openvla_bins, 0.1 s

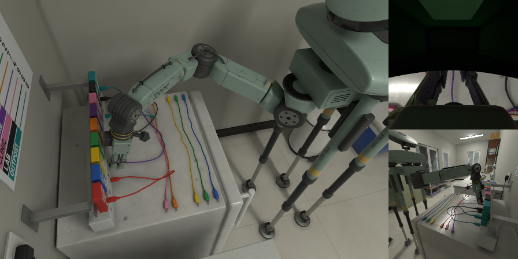R -255 103 886, -29 65 71, -26 -76 59, 22. Base. Camera 821, 5 -62 -78

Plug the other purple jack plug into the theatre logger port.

133 121 121 128 128 128 47 128 128 128
